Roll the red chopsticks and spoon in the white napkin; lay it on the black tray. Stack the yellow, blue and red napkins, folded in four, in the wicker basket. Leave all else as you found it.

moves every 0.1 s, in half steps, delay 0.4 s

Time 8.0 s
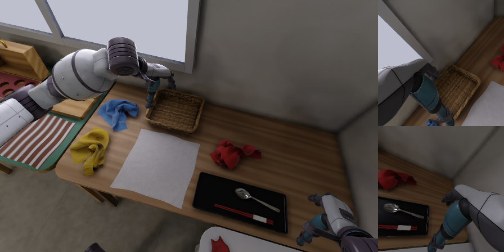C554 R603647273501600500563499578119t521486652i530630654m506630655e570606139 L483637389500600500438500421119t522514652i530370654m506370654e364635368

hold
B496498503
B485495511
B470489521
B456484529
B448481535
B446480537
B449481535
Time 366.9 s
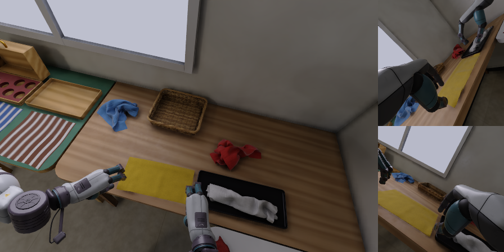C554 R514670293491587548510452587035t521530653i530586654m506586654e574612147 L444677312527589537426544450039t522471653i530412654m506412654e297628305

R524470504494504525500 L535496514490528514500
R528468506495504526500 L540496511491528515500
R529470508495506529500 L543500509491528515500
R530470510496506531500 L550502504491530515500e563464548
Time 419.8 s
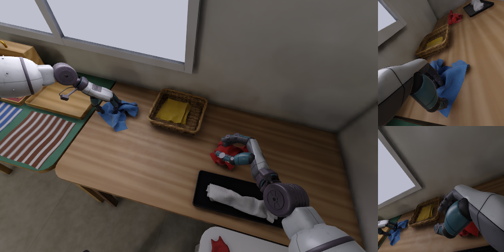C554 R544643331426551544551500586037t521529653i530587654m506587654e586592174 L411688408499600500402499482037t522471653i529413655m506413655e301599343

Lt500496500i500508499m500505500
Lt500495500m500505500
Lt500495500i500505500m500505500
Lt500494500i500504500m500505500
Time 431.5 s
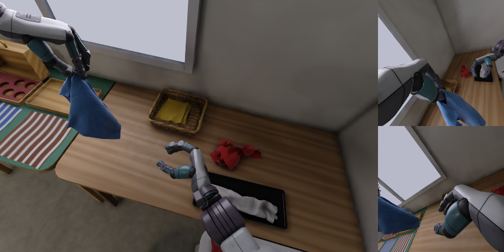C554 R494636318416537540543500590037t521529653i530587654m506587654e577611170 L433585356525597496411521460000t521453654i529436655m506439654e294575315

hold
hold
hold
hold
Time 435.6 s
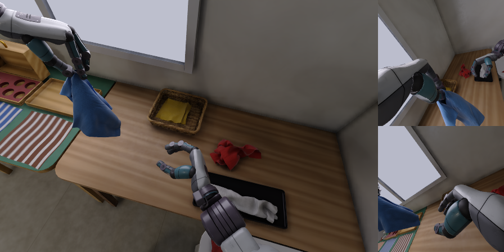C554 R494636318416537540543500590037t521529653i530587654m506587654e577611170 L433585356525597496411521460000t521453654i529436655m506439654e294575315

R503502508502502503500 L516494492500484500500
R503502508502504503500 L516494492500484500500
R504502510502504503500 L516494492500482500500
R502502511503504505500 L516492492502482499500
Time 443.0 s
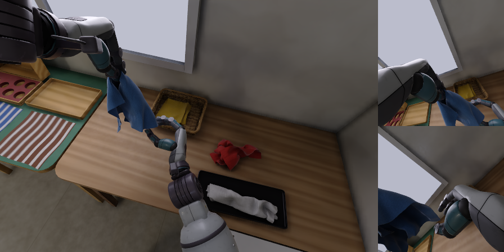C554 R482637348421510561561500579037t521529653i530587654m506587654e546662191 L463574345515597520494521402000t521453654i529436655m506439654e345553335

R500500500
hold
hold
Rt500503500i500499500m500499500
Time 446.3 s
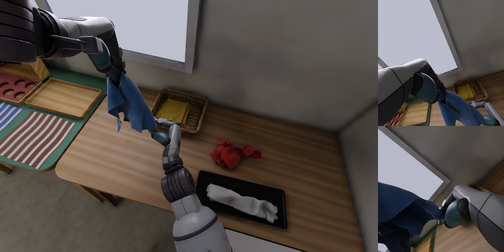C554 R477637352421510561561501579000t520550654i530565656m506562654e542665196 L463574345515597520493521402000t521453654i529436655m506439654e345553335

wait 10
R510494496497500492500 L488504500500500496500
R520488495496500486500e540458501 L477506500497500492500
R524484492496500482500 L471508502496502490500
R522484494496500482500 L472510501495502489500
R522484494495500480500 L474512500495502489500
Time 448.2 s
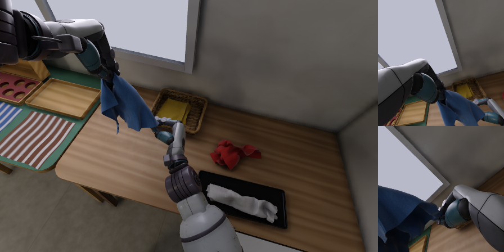C554 R482635351423520561561496579000t520550654i530565656m505562653e550656196 L458575344522596518494519402000t521453654i529436655m506439654e336557334

R522472494494500478500 L473516502495502489500e448526485
R521474492494498478500 L473520502494502487500e448524480
R521472492492498476500 L475522501496502486500
R518470491492498476500 L475526501496502486500
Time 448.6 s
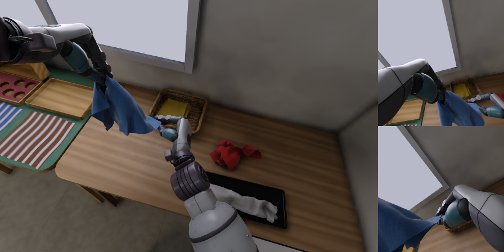C554 R486631349427534559560491579000t520550654i530565656m505562654e558646196 L453578345530594515494517402000t521453654i529436655m506439654e326561331

R516464492492500476500 L477524500496504486500
R514466492491500475500 L478524502496504486500
R513466490491500475500e520440513 L478526502495502484500
R514462492493498474500 L479530504493502485500
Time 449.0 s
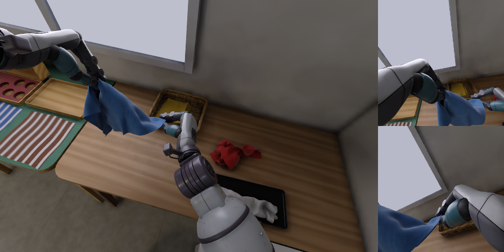C554 R491626348433548557558485580000t520550654i530565656m505562654e564634197 L448582345538592511494514401000t521453654i529436655m506439654e315566327

R511462491493498474500 L480530503493504485500
R506462491491500475500 L484532501495504484500
R505462492490500473500 L485532502495502484500
R505460492492500472500 L485532502495502484500
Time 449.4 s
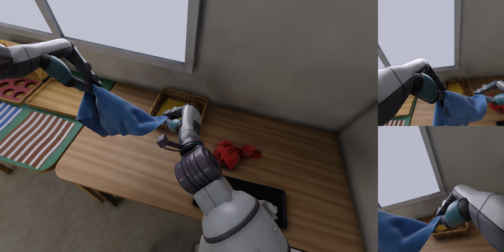C554 R494620346443562554555479581000t520550654i530565656m505562654e569623200 L444587345548588508494512401000t521453654i529436655m506439654e305572322

R504458491493500474500 L488532503495502484500
R501460490491498475500e504444526 L491534501495502484500
R497462492491498475500 L494532501496504486500
R496462493491500475500 L497532502496504486500
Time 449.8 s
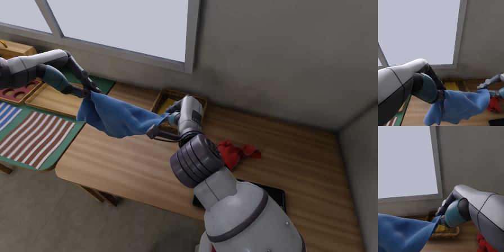C554 R497612343456574550550474583000t520550654i530565656m505562654e571612203 L441593345557582503493509401000t521453654i529436655m506439654e295578316

R493464493491500475500 L497532502496502486500
R491464494492500476500 L498532501493502485500
R491464494492500476500 L500530500494502487500
R491466494494500478500 L501528502496502486500
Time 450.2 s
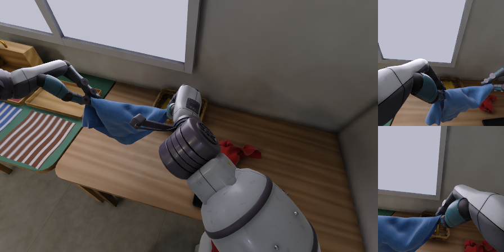C554 R498604341470584546544469584000t520550654i530565656m505562654e572602208 L439600345565576499491507401000t521453654i529436655m506439654e288582310

R490468495494498478500e490454530 L503526501496502486500
R490472495494498478500e491454527 L503526501497502488500
R490470495494500478500 L503524501495502489500e492502491
R487474494495500480500 L506524501495502489500e494500494
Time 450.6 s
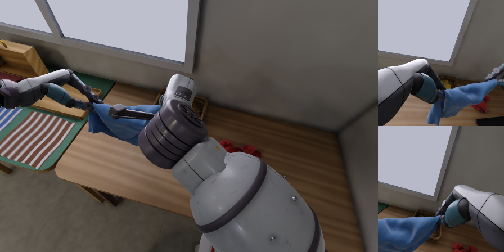C554 R497597340485590541539467586000t520550654i530565656m505562654e571593215 L439606345572569496490504401000t521453654i529436655m506439654e284584306

R485472495496500482500 L507522500497502488500
R485476495494500483500 L509522499498502489500
R486474497493500481500 L509520499496502490500
R483478496493500481500 L512522500496502490500
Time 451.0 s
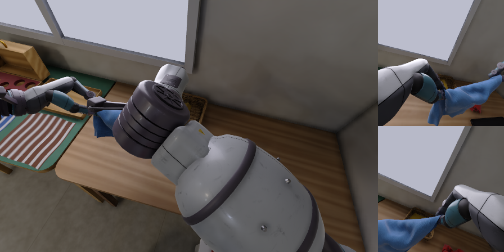C554 R495591338500593537533465588000t520550654i530565656m505562654e569584221 L440611345578562492489502401000t521453654i529436655m506439654e281586303

R483478496495500484500 L512520500496500490500
R489486497498500489500 L506512499497500492500
hold
L500500500500500500500
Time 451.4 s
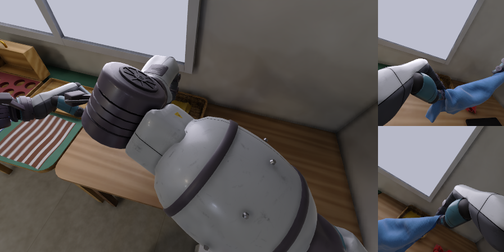C554 R493585337512594533528465589000t520550654i530565656m505562654e566577227 L442616345583556490487501401000t521453654i529436655m506439654e281587303

hold
hold
hold
hold
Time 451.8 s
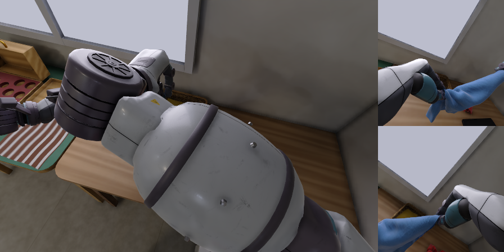C554 R491582337520593531525464590000t520550654i530565656m505562654e564572230 L443618345585551489487500401000t521453654i529436655m506439654e281589303

hold
hold
hold
hold
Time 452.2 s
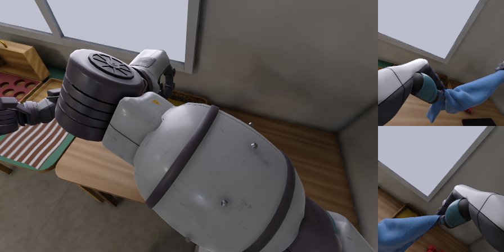C554 R491582337520593531525464590000t520550654i530565656m505562654e564572230 L443618345585551489487500401000t521453654i529436655m506439654e281589303

hold
hold
hold
hold
hold
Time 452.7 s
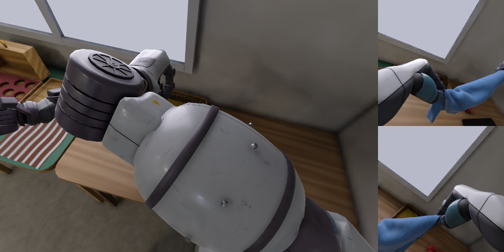C554 R491582337520593531525464590000t520550654i530565656m505562654e564572230 L443618345585551489487500401000t521453654i529436655m506439654e281589303

Lt502486495i500508497m500499499
Lt501502498i501493500m500486501
Lt501517499i501480501m500480501
Lt501521500i500476501m500476501
Lt500519500i500480499m500483500
Lt500509500
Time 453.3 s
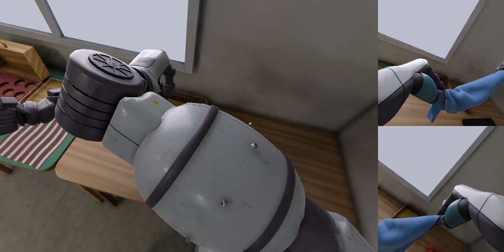C554 R491582337520593531525464590000t520550654i530565656m505562654e564572230 L443618345585551489487500401000t521453654i529436655m506438654e281589303

Li500497499m500497500
hold
hold
Lt500499500
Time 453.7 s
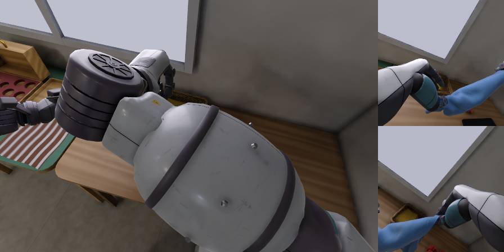C554 R491582337520593531525464590000t520550654i530565656m505562654e564572230 L443618345585551489487500401037t521471653i530413656m506414655e281589303

hold
hold
hold
hold
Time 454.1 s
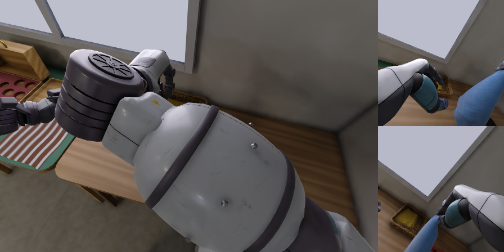C554 R491582337520593531525464590000t520550654i530565656m505562654e564572230 L443618345585551489487500401043t521474653i530410655m506411655e281589303

hold
L496516500500500496500
L492532498499500491500
L489544497499500487500
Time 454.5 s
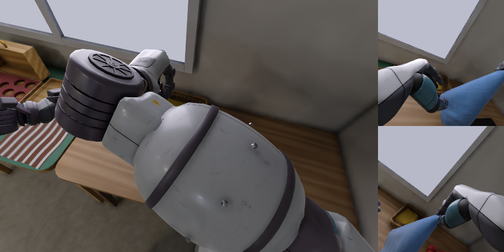C554 R491582337520593531525464590000t520550654i530565656m505562654e564572230 L443618345585551489487500401042t521473653i530410655m506411655e281589303

L486546497498500485500
L486548497497500483500
L488548496498500482500
L489546497498500485500
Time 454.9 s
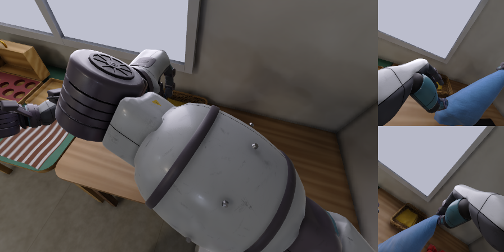C554 R491583336520593531525464590000t520550654i530565656m505562654e564572230 L443621345587549489487500401042t521473653i530410655m506411655e280590302

L489538497497500488500
L494522499
L499508498501500497500
hold
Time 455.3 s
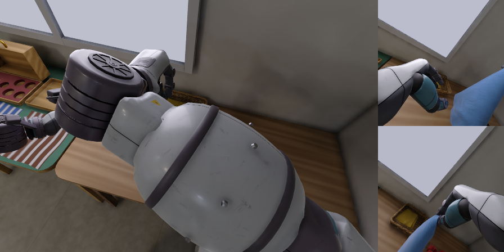C554 R491582336520593531525464590000t520550654i530565656m505562654e564572230 L440631344591538488487500401042t521473653i530410655m506411655e278595299

L500500500
hold
hold
hold
